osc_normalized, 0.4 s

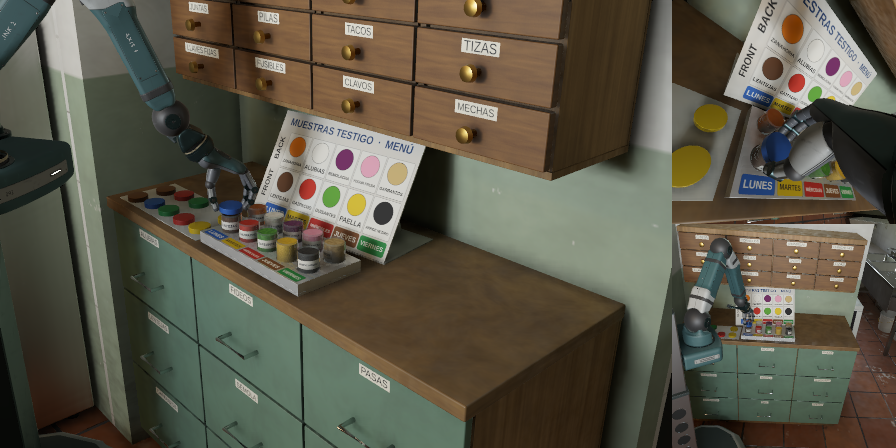R 447 299 939, 0 0 -100, 81 58 0, 48, tips 15 15 125, 21 78 126, 4 78 126. Base. Camera 1117 -1047 1500, -28 88 -38, 95 30 0

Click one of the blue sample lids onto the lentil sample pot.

[0.006, -0.001, 0.001, -0.003, -0.002, -0.005, 0.05, 0.000, 0.000, 0.000, 0.000, 0.000, 0.000, 0.000, -0.001, -0.007, 0.000, 0.000, 0.000]
